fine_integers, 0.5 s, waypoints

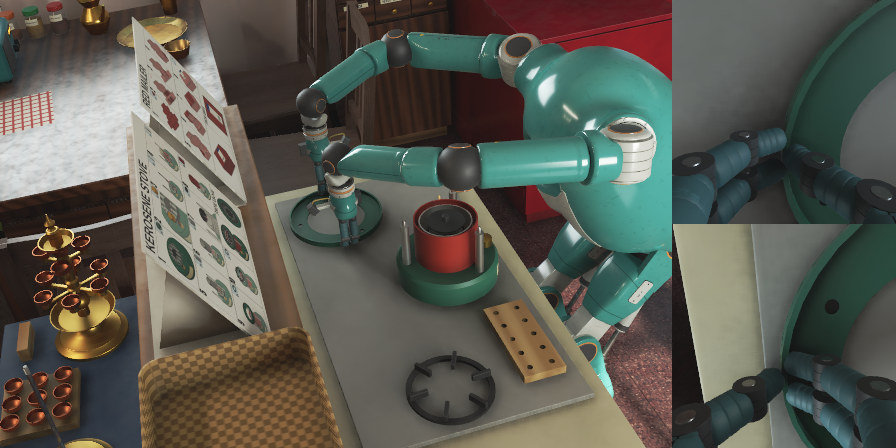R 603 -289 32, 0 8 -100, 1 100 8, 0, tips 0 -8 145, 12 8 146, -12 8 146. L 604 -61 32, -1 -9 -100, -2 -100 9, 0, tips 0 8 145, 12 -6 146, -12 -6 146. Base. Camera 905 1477 1245, -14 -79 -60, -96 26 -11
60258,-28899,3229,188,31360,1329,0,0,-820,14508,1152,816,14619,-1152,829,14643,60414,-6105,3186,30541,-251,-125,0,0,753,14502,1152,-641,14619,-1152,-622,14617,0,0,0

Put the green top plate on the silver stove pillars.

59653,-28058,18454,198,31351,1319,0,0,444,13893,1151,-94,14209,-1152,-152,14205,60142,-5183,18375,30548,-239,-116,0,0,-548,13839,1151,276,14225,-1152,290,14224,6,18,0
